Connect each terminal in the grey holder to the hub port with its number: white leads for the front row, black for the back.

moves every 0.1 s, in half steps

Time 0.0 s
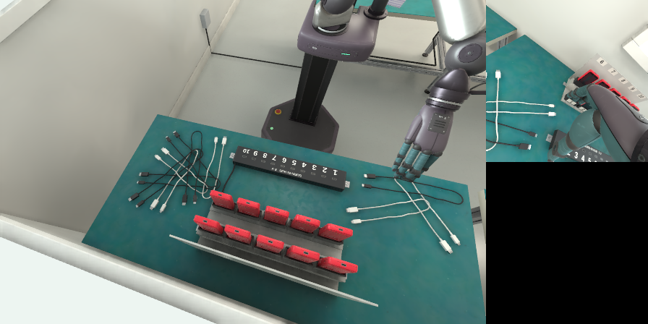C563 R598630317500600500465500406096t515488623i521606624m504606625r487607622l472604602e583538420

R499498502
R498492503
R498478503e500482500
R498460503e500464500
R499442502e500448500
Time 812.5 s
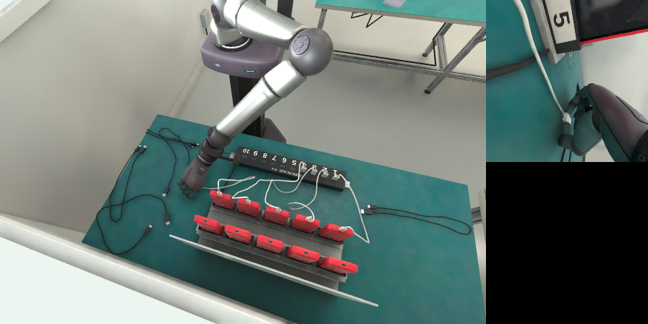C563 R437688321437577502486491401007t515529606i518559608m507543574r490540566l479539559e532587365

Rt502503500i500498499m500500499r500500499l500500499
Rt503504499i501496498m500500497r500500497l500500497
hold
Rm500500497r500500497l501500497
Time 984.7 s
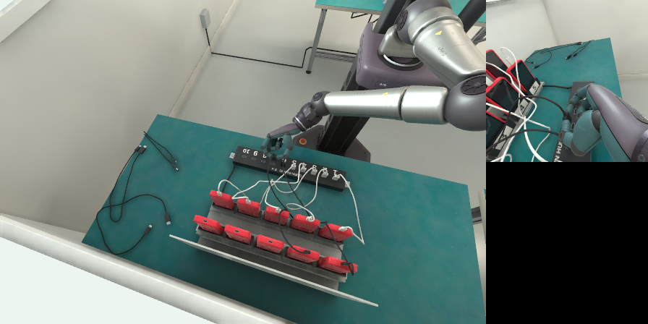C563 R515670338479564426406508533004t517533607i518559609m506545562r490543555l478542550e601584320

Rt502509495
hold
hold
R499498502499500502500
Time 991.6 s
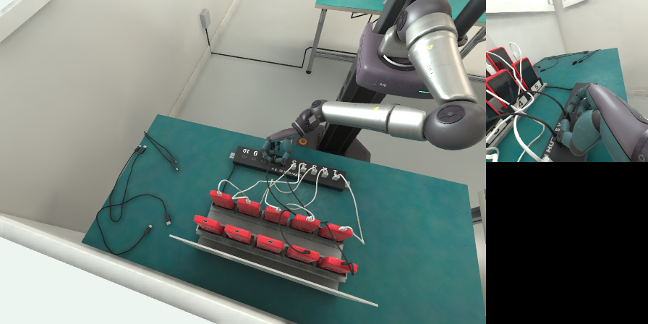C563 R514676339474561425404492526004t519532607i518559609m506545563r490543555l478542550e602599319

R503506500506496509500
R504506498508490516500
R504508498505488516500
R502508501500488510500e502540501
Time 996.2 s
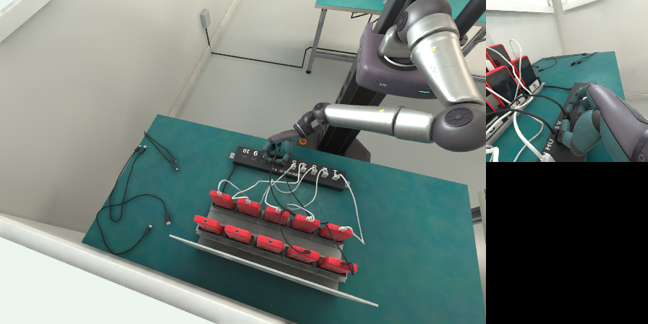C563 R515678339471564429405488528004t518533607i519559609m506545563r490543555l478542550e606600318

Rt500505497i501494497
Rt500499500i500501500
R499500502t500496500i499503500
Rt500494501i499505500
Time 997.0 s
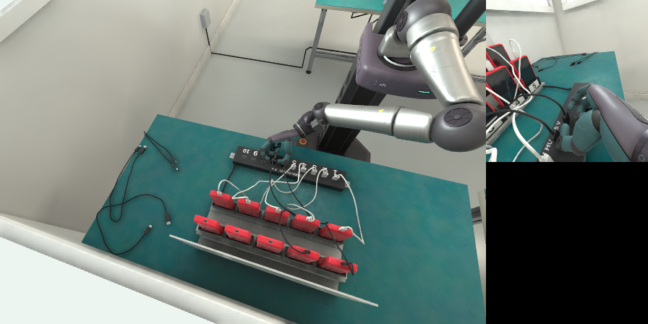C563 R515678339471564429405488528016t517525606i518567608m506543570r490541560l478541554e606600318

R501488498496506495500i500499500
R501476498493512490500t501498501m500500502r500500502
R500468497486516485500r500500502l500500502
R500468497486518485500t502499501m500500501r500500502
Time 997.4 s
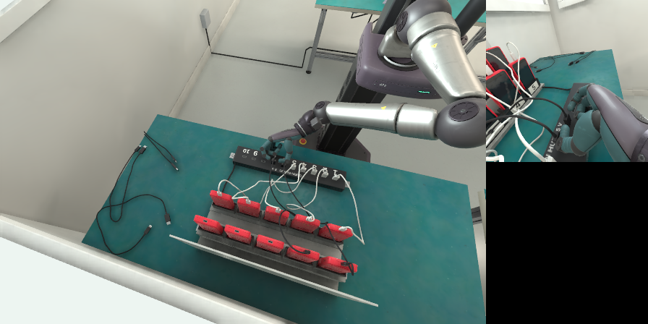C563 R515675339471563428406493532017t516523606i518567608m506543574r490540564l478540558e605595318

R498476499489514487500t502500501r500500502
Rr500500502
Rt501503500l501499501
R500496503498502499500t501506500i500495500
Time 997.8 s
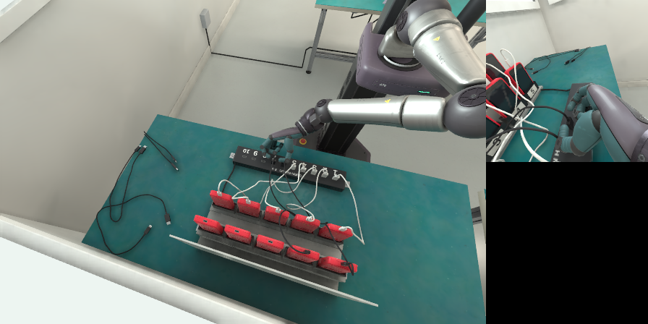C563 R515672338470562427407499538016t517524607i518567608m506544574r490540566l478540559e604588319

Rt500512500
Rt500512500i500495500
Ri501495500
Rt500499499i500498499
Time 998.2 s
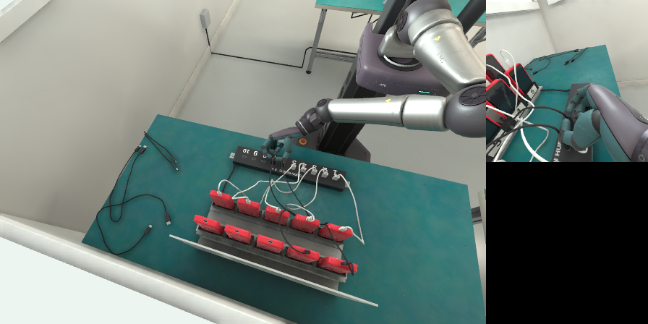C563 R515672338470561427407499538002t517535607i518561608m506544574r490540566l479539560e604588319

Rt501501496i501492496m500500498r500500498l500500498
Rt501500499i500498500m499500500r500499500l500501500
Rt500502500m500500501r500500501l500500501
Rt500504499i500497499m500500501r500501500l501500500
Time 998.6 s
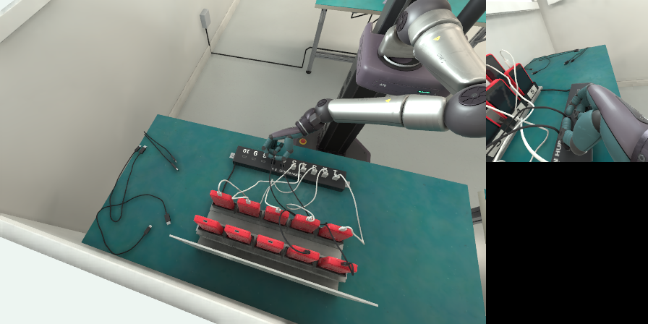C563 R515672338470561427408499538000t518536606i519557607m506543574r490540566l479539560e604588319

Rt500501501i500500501r500501500l500499500
Rt501503498i501496498m500500499r500500499l500500499
R499504502t500499501i500502501m500500501r500499500l500500501
R499510502m500500501
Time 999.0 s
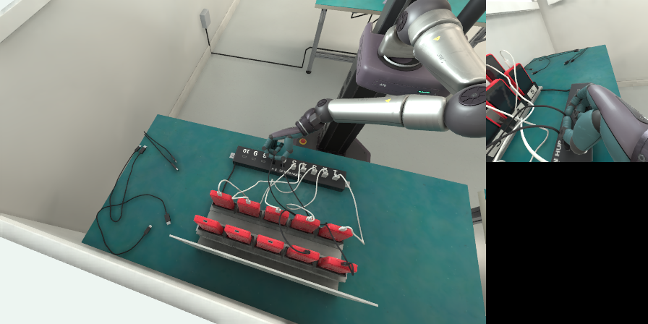C563 R515672338470561427408499538000t518538605i519555607m506543574r490540565l479539559e604588319

R499512502r500500501
R500514500
R502512501t500499501
R500512503l500500499e501516498
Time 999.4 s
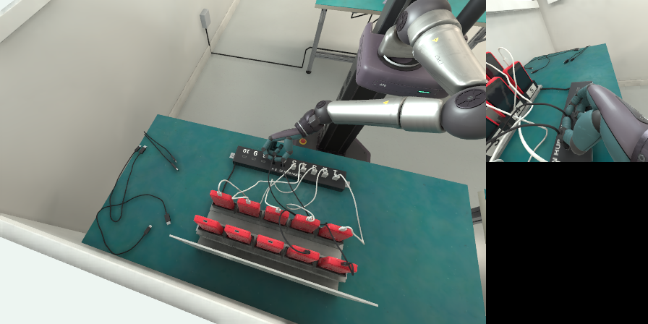C563 R515674338470561427407499538000t518537606i519557607m506543575r490540566l479539560e604589319

R500514503t499499501e505516496
R500516503i499501501
hold
hold
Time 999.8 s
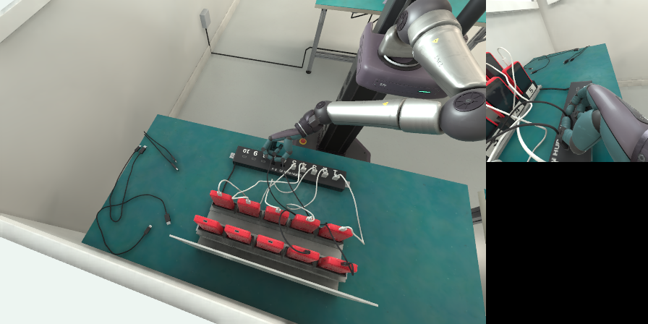C563 R514674339469561427408499538000t519537606i519557607m506543575r490540566l479539559e604591319

hold
Rt499502499i500498500m500500498r500500499l500500499
R503512500t499504498i501496499m500500497r500500497l501500497
R502502501t499505498m500500497
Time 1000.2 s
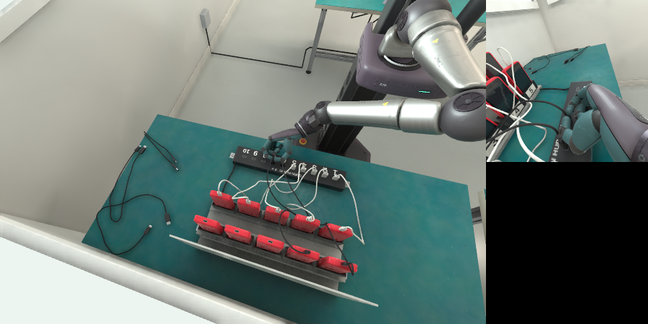C563 R514675339469561427408499538000t519538605i519556606m506544573r490540565l479539558e604591319

R502490504i500497499m500500498
R507478520t498500500i499501501
R515464541t499494501i499506501m500500502r500500502l500500502e492480504
R521448560t499490502i499509501e489476504
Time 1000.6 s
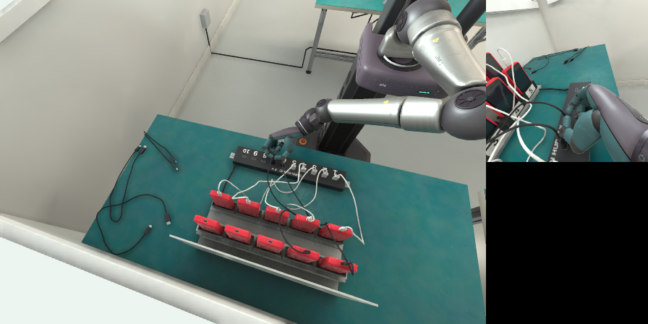C563 R515673340470562427408499538000t518538605i519556607m507544572r490540564l479539557e603589319

R526442566i499508501e489472504
R519452551m500500501r500500501l500500502e489476504
Rt500498500m500500501l500500501e493484502
hold
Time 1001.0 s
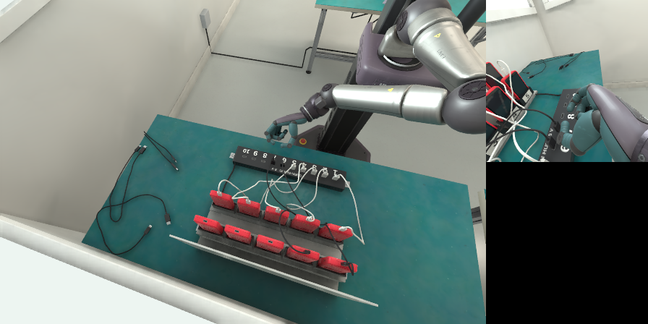C563 R519665349470562427408499538009t517530607i518564608m507543574r490540566l479539560e602585320

hold
hold
R500498503
R503500500t500505500i500495500
R515510486501500498500
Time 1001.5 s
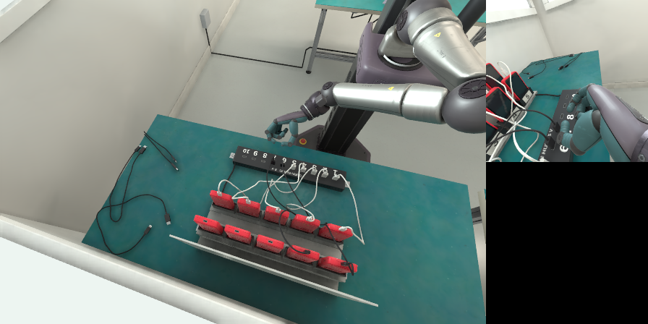C563 R519665349470562427408499538006t518532607i518562608m507543574r490540566l479539559e602585320

R529522467502500497500i501495500
R534530448504500498500t500502500i500496500e565496493
R530532435504500498500e568496495
R517526440504500498500t500502500i500499500e557498497
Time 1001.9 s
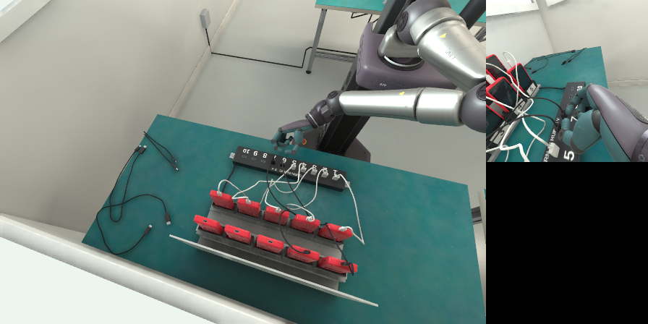C563 R523669341470563428408500538001t518535607i518557608m507543574r490540566l479539559e609584319

R505518449t500499499i500499499
R498514469t500503498i501495498m500500498r500500498l500500499
R497512483t500500499i500498499m499500500r499500500l500501500
R498514496t501504498i501496498m500500498r500501498l500500499
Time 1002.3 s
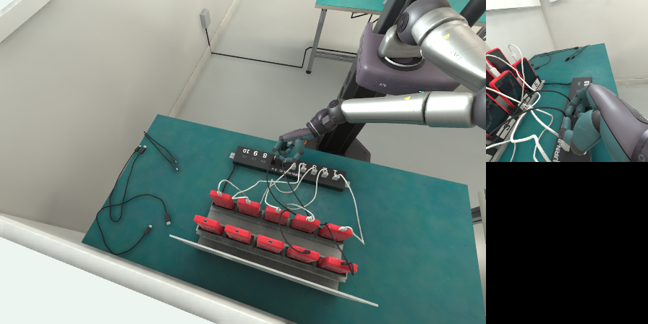C563 R523671336471564429408500538000t518537605i519554606m506543573r490540565l479539559e614584319

R498512499t500500501i499503501m500500501r500500501l500500501
R499512502i499504502
R500512500i499505503m500500502
R500512503i500502502
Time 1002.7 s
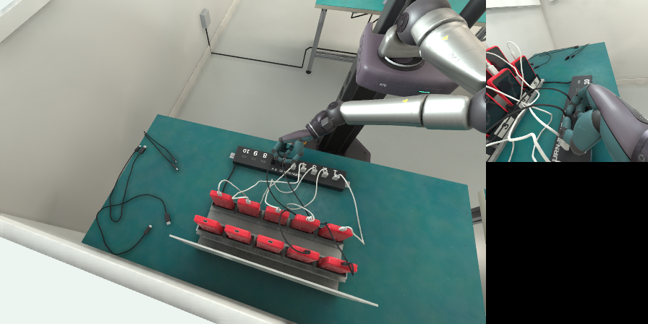C563 R523673336471564429408500538000t518537606i518558608m506543574r490540566l478539560e613586318

R500510503i500499500
R500510503i500499499
R499512502
R500514500t499500501
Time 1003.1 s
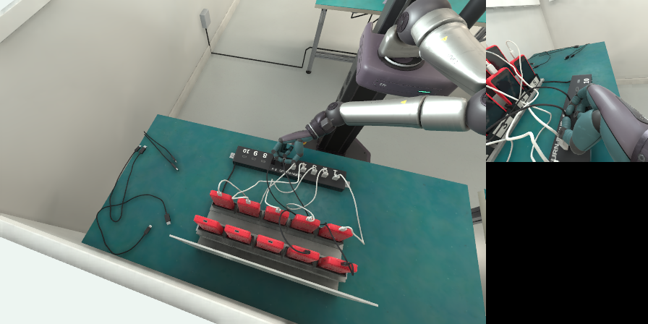C563 R523674336471564429408500538000t519537606i519557607m506543574r490540566l478539560e613587318

R500514500t499499501
Rt499501500i500498500m500500499r500500499l500500499
Rt499504498i500496499m500500497r500500497l501500497
Rt499505497i501495498
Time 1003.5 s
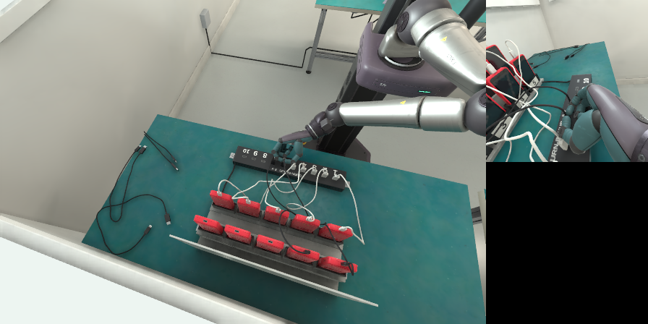C563 R523675336470564429408500538000t519539605i519555605m506543572r490540564l479539558e613587318

Rt499504498i501496499m500500497r500500497l501501497
Rt499503499i500498500m500500497r500500497l501500497
Rt499502500i500499501m500500497r500500497l500500498
Rt499501500m500500497r500500497l500500498
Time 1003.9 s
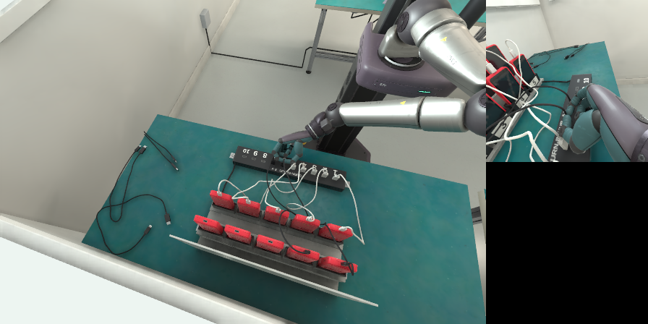C563 R523675336470564429408500538000t520540604i520554605m507543568r491540560l479539555e613588318

Rt499500501i500500502m500500497r500501497l500500498
Rt498500501m500500497l500501498
Rt498499501i499501502m500501499r499502500l500501500
R500500500m500500501r499501502
R501490506t498498501i499502502m500500502r500500502l500500502
R507482518i499503502m500500502r500500502e502488501
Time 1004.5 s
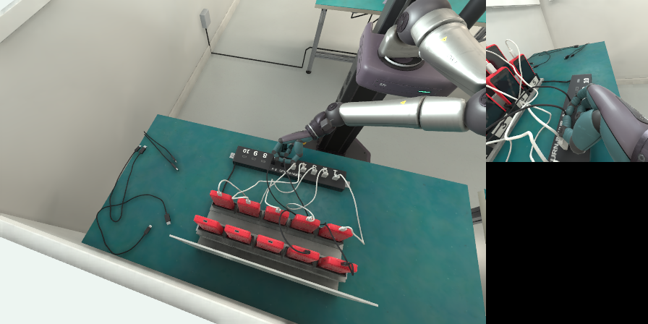C563 R523675336471564429408500538000t519539605i519554606m507544567r490541560l478541554e613587318

R512474534t499496502i499505502m500499504r500499504l501498503e499490502
R519464551t499495501i499505501m500498504r500499505l501499503e496488502
R522458558t500496501m500499504r500499505l501499503e490484503
R517464547r500500502l500500502e490484503
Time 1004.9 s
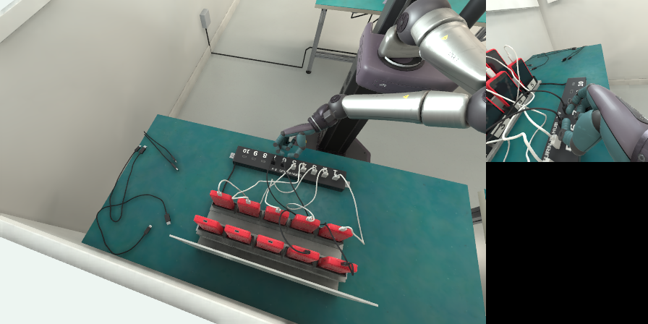C563 R525670342471564429408500538002t517534606i518560608m507542572r490540565l479539558e612585319

Ri500501500m500501502r500500501l500500502e493490502
R505490514
hold
Rm500501501
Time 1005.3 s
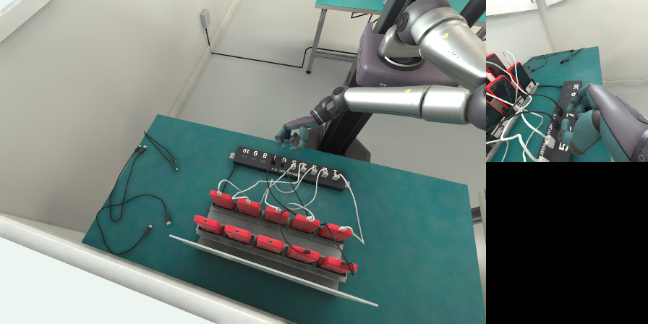C563 R527667345471564429408500538003t518533606i518561608m507543573r490540566l479539559e611584319

hold
hold
hold
R517508487t500502499i500498499
R531518471t500508496i501493496m500500498r500500498l500500498
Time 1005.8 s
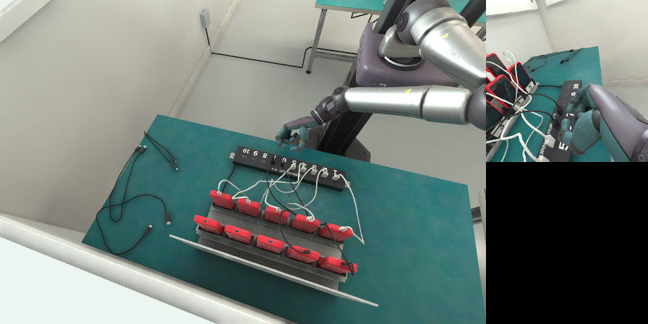C563 R528668345471564429408500538002t518534606i518560607m507544574r490540566l479539559e612584319

R537524450t500502499i500498499m499500500r500501500l500501500e564498500
R531524441t501507497i501493497m500500498r500501498l500500499e566496501
R517520443t500499502i500501502m500500501r500500501l500500501e550494502
R506514452t500501500i500497500m500500501r500499500l501500500e536492502
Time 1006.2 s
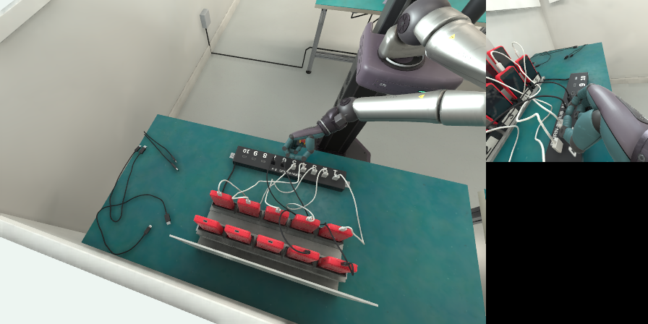C563 R532671336471564429408500538000t518539605i519555606m507543573r490540565l479539559e621583319

R498512469t499495502i499502502r500500501l500500501
R496512485t500498501i500502501r500500501
R498512496
R500512500t500500501i500501501
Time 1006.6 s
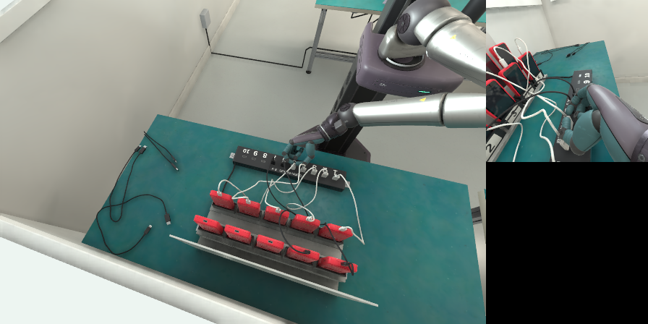C563 R532673333471564429408500538000t518537606i519557607m506543574r490540566l478539560e623584319

R499510502
R499510502
R499510502
R499510502
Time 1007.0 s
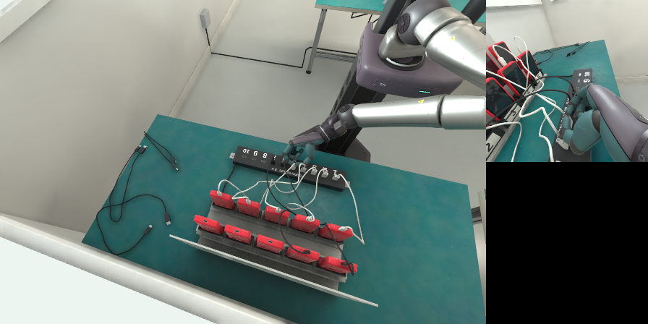C563 R532674333471564429408500538000t518537606i519557608m506543574r490540566l478539560e622585319

R500512500t499500501
R500514500
R500514500t498500501i499501501
hold
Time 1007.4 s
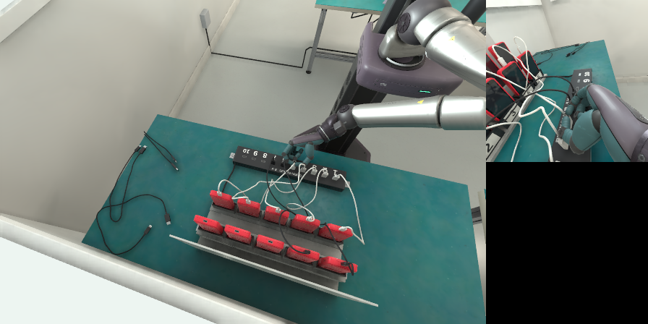C563 R532674333470563429408500538000t519537606i519557607m506543574r490540566l478539560e622586319

Rt497500501
Rt497499501
Rt496499501
Ri499502502
Ri499502503
Rt495499502
R500512500
R500502500t495498502
R499492504t494494501i498506503
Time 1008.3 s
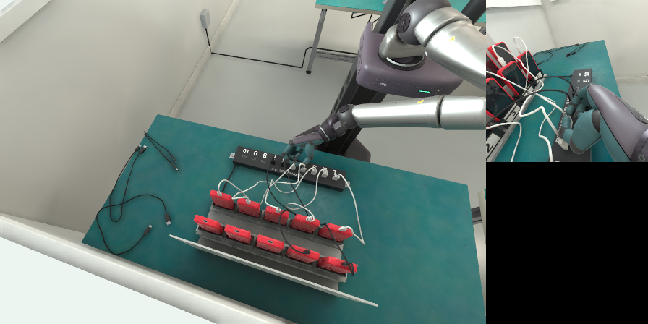C563 R532674333470564429408500538000t519538606i519557607m506543574r490540566l478539560e622585319

R505484516t494493501i498507503e503490502
R512476534i498507502
R519464551t498495501i500502499
R522458561500500500500t502500500i500498498
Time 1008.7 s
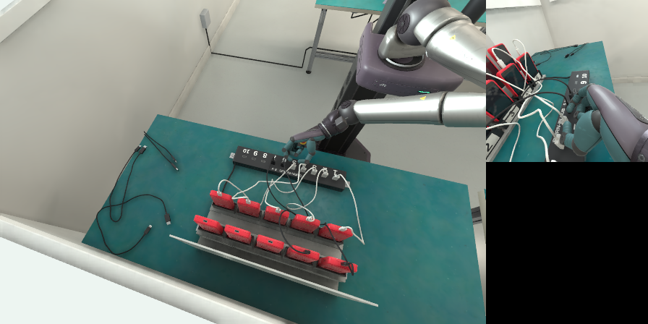C563 R533672337471564429408500538008t513531607i517564610m506543574r490540566l478539560e622583319

R518466550t504502499i501497498
R510478530
R505490514
Rt501501500
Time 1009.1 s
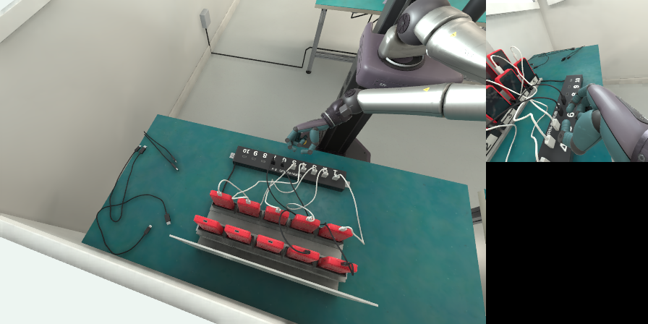C563 R535667342471564429408500538005t517533606i518561608m506543574r490540566l478539560e621581319

hold
hold
R517510487t500504500i500496500e532506501
R531518471t500503498i500496498r500500499l501500499
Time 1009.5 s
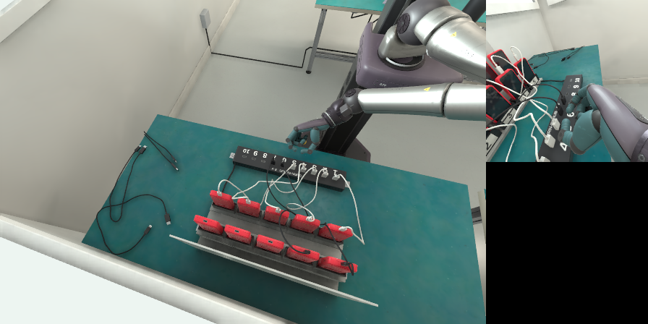C563 R536668342471564429408500538001t517535607i518559608m506543574r490540566l478539560e622581319

R538526451t500503500i500497500r499500500l501500500
R531524441t501504498i501495498m500500499r500500499l500500499
R517520443t500500501i500499501m500500501r500500501l500500501
R504514454t501502498i501496498m500500499r500500499l500500499
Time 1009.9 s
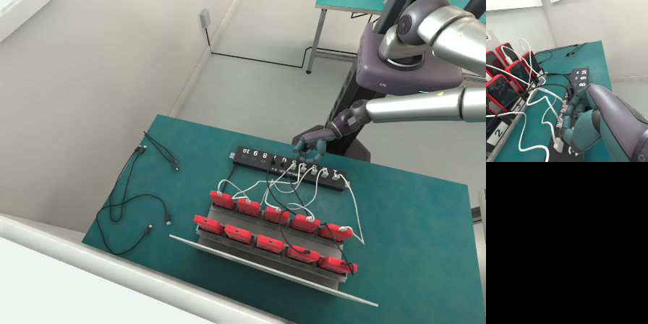C563 R541671333471564429408500538000t518538606i519556607m506543574r490540566l479539559e631581321

R497512470t500497501i500501501m500500501r500500501l500500501
R496512485t500499501i500502501
R496512495e507516498
R500514500t499499501e507520498
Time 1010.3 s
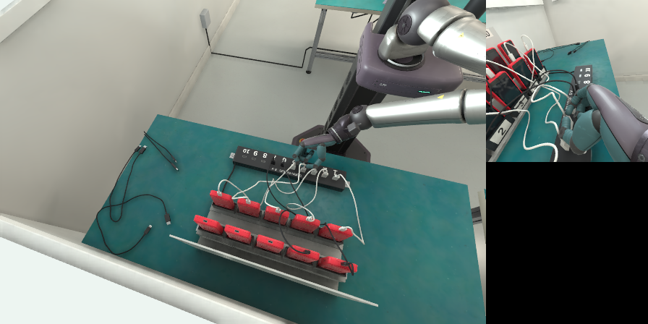C563 R540673331471564429408500538000t518537606i519557608m506543574r490540567l478539560e632581321

R499512502
R499512502
R499510502
R499510502t499500501
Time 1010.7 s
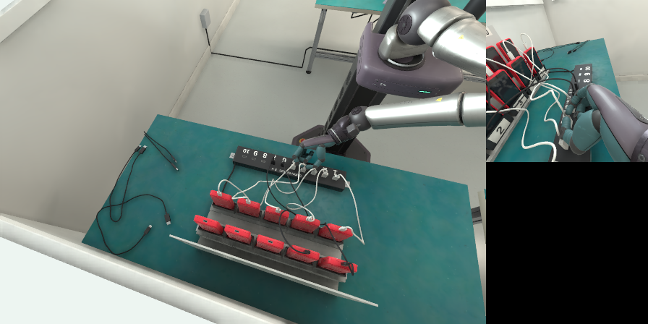C563 R540674331471564429408500538000t518537606i519557608m506543574r490540567l478539560e632583320

R499512502i499500500
R500514500t498499501
R500514500
Rt497499501
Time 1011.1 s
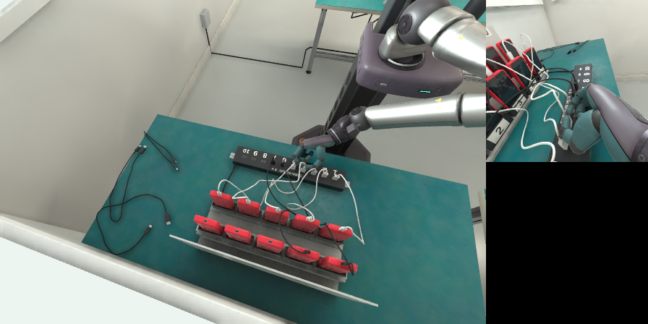C563 R540675331471564429408500538000t519537606i519557606m506543574r490540567l478539560e632584320

hold
Rt498501499i500499500m500500499r500500499l501500499
Rt499504498i501497499m500500497r500500497l501500497
Rt499505498i501495499
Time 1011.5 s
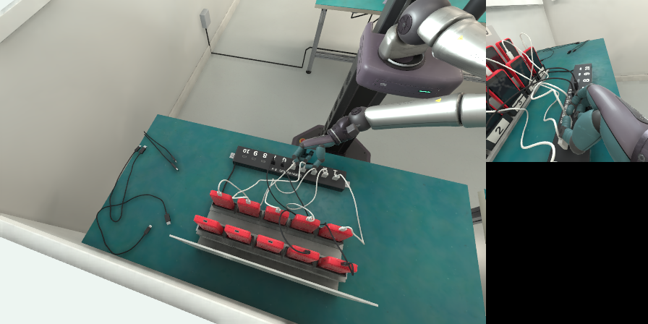C563 R540675331471564429408500538000t520539604i519556605m506543572r490540565l479539558e632584320

Rt499505498m500500497r500500497l501500497
R500510500m500500497r500500497l501500497
Rt499503499m500500497r500500497
R499502502t499502500i500499501m500500497r500500497l500500498
